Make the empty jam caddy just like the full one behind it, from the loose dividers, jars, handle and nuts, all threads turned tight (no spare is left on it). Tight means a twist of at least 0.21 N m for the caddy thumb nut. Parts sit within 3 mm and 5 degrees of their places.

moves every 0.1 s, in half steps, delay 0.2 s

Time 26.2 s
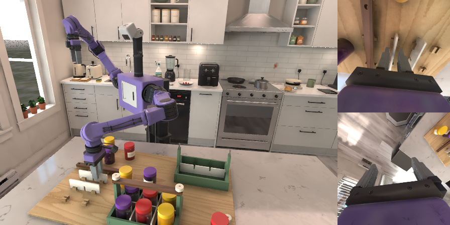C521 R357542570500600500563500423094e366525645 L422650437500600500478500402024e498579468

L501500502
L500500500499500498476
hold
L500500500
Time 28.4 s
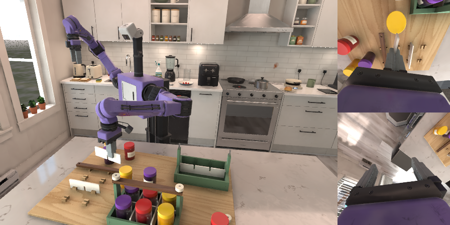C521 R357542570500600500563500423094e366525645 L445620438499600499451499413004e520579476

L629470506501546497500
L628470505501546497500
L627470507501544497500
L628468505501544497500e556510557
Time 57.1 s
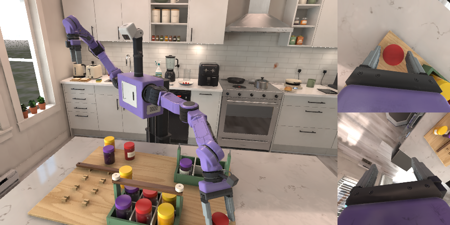C521 R357542570500600500563500423094e365525645 L543639369515587453404500470070e525585479

hold
hold
L500500500500500500460
L500500500500500500460
L500500500500500500460
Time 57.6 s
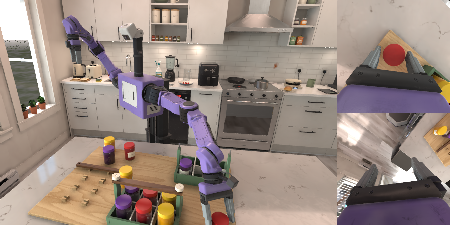C521 R357542570500600500563500423094e365525645 L543639369515587452404500470065e525585479

L500500500500500500490
L500500500500500500490
L500500500500500500490
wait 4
L500476507498498501500
L500452516500494500500
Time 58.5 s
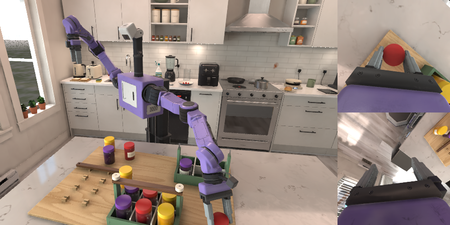C521 R357542570500600500563500423094e365525645 L543639369515587453404500470055e525585479

L501442546500484500500
L501446578500474500500e577514569
L505454608498464501500e589516590
L507458623498458501500e581506592
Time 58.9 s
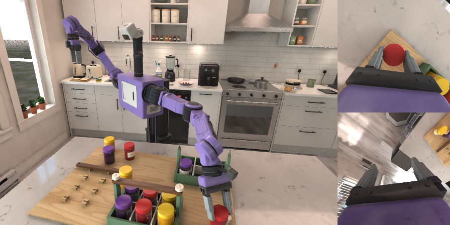C521 R357542570500600500563500423094e366525645 L543632376519587454407501463055e533587485

L506464630500456500500
L504468634500454500500
L502468635500454500500
L502470635501454502500
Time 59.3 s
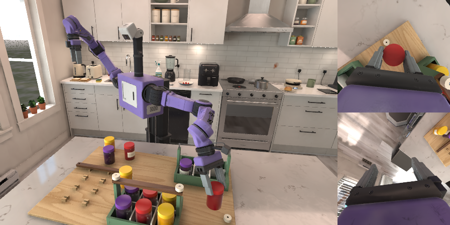C521 R357542570500600500563500423094e365525645 L544625398530586459420500440055e547588502

L503474637503454501500
L504482639503454501500
L504490639502452499500
L501496638500452500500
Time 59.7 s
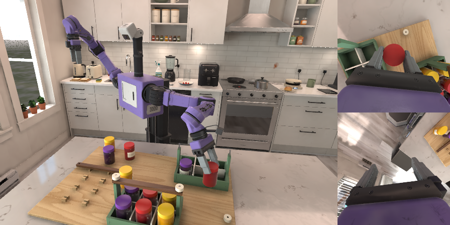C521 R357542570500600500563500423094e365525645 L544621422540587469439500421055e553586517

L502502635500454500500
L501504629503456501500
L500508608503464501500
L499510582503472501500
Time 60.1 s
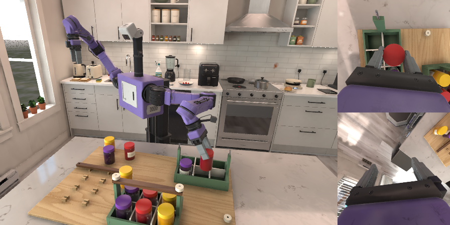C521 R357542570500600500563500423094e365525645 L545621446546586481463499407055e557584531

L499512554500480500500
L499508535500486500500
L501504518
L501500509
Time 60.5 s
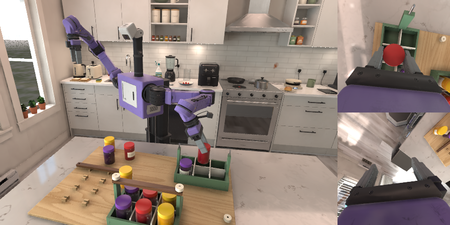C521 R357542570500600500563500423094e365525645 L545623458548587488477499403055e557583538

hold
hold
hold
hold
hold
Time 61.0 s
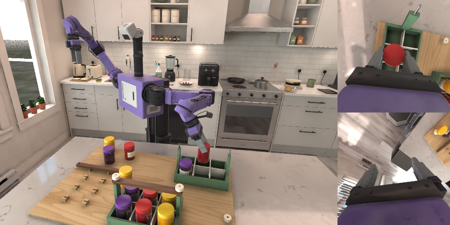C521 R357542570500600500563500423094e365525645 L545624459548587489478500402055e557583539

L498518501
L498538501
L498558501502500499500e502504499
L500562500e502490499
L498552501e500488500
L498534501e502496499
